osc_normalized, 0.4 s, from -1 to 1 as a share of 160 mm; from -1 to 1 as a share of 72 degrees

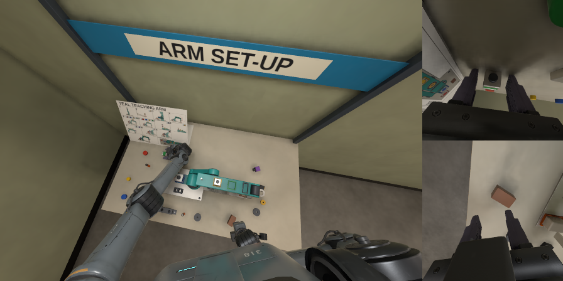R 31 -110 874, 0 0 -100, 100 0 0, 45. L 529 234 780, 23 67 -71, -95 32 0, 50. Base. Camera 215 -11 1704, 36 -7 -93, -19 -98 0

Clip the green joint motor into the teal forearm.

[0.000, 0.000, 0.000, 0.000, 0.000, 0.000, 0.04, 0.000, 0.000, 0.000, 0.000, 0.000, 0.000, 0.68, 0.000, 0.000, 0.000]
